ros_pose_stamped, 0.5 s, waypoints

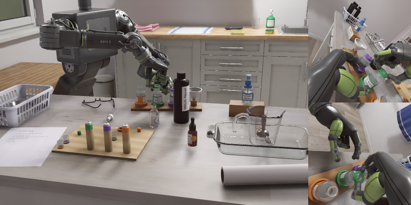R 532 -136 89, 14 -10 -99, 37 93 -4, 14, tips 17 26 107, 17 66 108, 6 45 63, -11 43 56, -22 42 51. L 504 -74 64, 40 -88 -25, -91 -42 0, 50, tips 15 -15 125, 23 -79 126, 6 -79 125, -10 -41 66, -21 -39 60. Base. Camera 1337 -1301 512, -55 77 -32, 82 57 -3
right_pose: {position: {x: 0.5321, y: -0.1355, z: 0.0888}, orientation: {x: 0.187, y: 0.979, z: -0.036, w: 0.078}}
right_gripper: {position: 0.0142}
right_thumb: {thumb_x: 0.0171, thumb_y: 0.0261, thumb_z: 0.1069}
right_index: {index_x: 0.0173, index_y: 0.0660, index_z: 0.1081}
right_middle: {middle_x: 0.0063, middle_y: 0.0446, middle_z: 0.0627}
right_ring: {ring_x: -0.0106, ring_y: 0.0434, ring_z: 0.0557}
right_little: {little_x: -0.0221, little_y: 0.0417, little_z: 0.0508}
left_pose: {position: {x: 0.5039, y: -0.0740, z: 0.0643}, orientation: {x: 0.664, y: -0.427, z: 0.516, w: 0.332}}
left_gripper: {position: 0.0497}
left_thumb: {thumb_x: 0.0154, thumb_y: -0.0146, thumb_z: 0.1246}
left_index: {index_x: 0.0233, index_y: -0.0793, index_z: 0.1258}
left_middle: {middle_x: 0.0064, middle_y: -0.0793, middle_z: 0.1254}
left_ring: {ring_x: -0.0096, ring_y: -0.0407, ring_z: 0.0657}
left_little: {little_x: -0.0214, little_y: -0.0390, little_z: 0.0597}
base: {forward: 0.0000, left: 0.0000, turn_left: 0.000}

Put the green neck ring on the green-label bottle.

right_pose: {position: {x: 0.5318, y: -0.1359, z: 0.0771}, orientation: {x: 0.187, y: 0.979, z: -0.035, w: 0.078}}
right_gripper: {position: 0.0000}
right_thumb: {thumb_x: 0.0169, thumb_y: 0.0329, thumb_z: 0.1040}
right_index: {index_x: 0.0185, index_y: 0.0577, index_z: 0.1046}
right_middle: {middle_x: 0.0063, middle_y: 0.0442, middle_z: 0.0630}
right_ring: {ring_x: -0.0108, ring_y: 0.0437, ring_z: 0.0554}
right_little: {little_x: -0.0217, little_y: 0.0417, little_z: 0.0508}
left_pose: {position: {x: 0.5038, y: -0.0742, z: 0.0643}, orientation: {x: 0.664, y: -0.427, z: 0.516, w: 0.332}}
left_gripper: {position: 0.0499}
left_thumb: {thumb_x: 0.0155, thumb_y: -0.0148, thumb_z: 0.1247}
left_index: {index_x: 0.0233, index_y: -0.0790, index_z: 0.1258}
left_middle: {middle_x: 0.0064, middle_y: -0.0789, middle_z: 0.1253}
left_ring: {ring_x: -0.0096, ring_y: -0.0408, ring_z: 0.0658}
left_little: {little_x: -0.0213, little_y: -0.0391, little_z: 0.0591}
base: {forward: 0.0001, left: 0.0000, turn_left: 0.000}
